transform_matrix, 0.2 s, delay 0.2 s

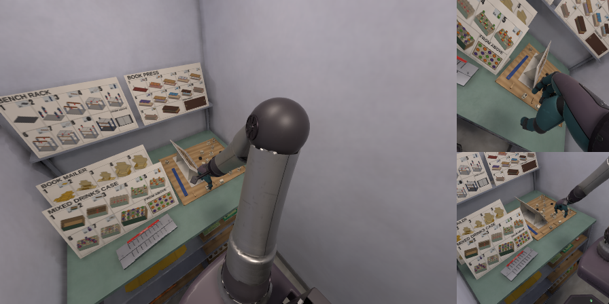R 458 -130 306, 0 0 -100, 100 -2 0, 36, tips 15 12 124, 15 82 125, 6 44 74, -10 40 66, -21 39 60. Base. Head -39 42. Camera 6 100 945, 58 -47 -67, -63 -77 0
matrix: 0.017 1.000 0.000 0.458 1.000 -0.017 0.001 -0.130 0.001 0.000 -1.000 0.306; gripper: 0.036; thumb: 0.015 0.012 0.124; index: 0.015 0.082 0.125; middle: 0.006 0.044 0.074; ring: -0.010 0.040 0.066; little: -0.021 0.039 0.060
base: 0.000 0.000 0.000
head: -0.685 0.727

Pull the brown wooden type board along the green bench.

matrix: 0.017 1.000 -0.001 0.460 1.000 -0.017 0.001 -0.131 0.001 -0.001 -1.000 0.306; thumb: 0.015 0.011 0.124; ring: -0.010 0.041 0.067
base: 0.071 -0.081 -0.031
